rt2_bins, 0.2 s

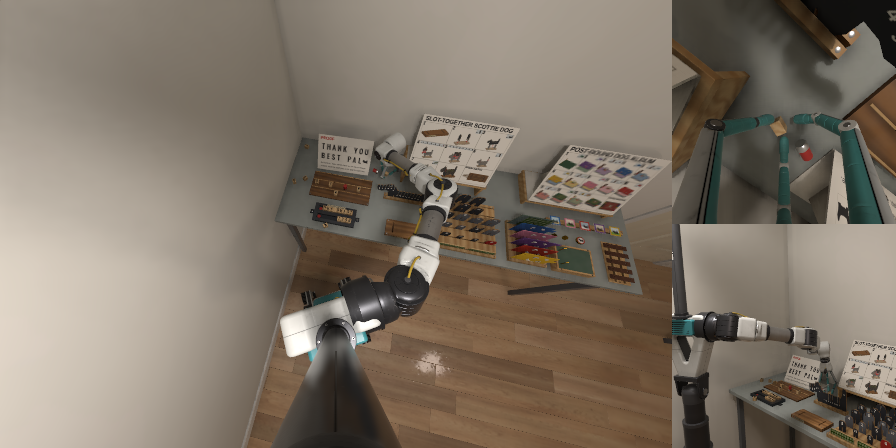R 647 -523 25, 8 -9 -99, 34 94 -6, 34, tips 0 -24 199, 20 12 199, -20 12 199. Base. Camera 32 -28 1145, 34 -11 -93, -31 -95 0

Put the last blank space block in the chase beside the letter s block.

0 128 128 126 128 128 128 222 128 125 127 129 129 127 127 129 127 128 128 128
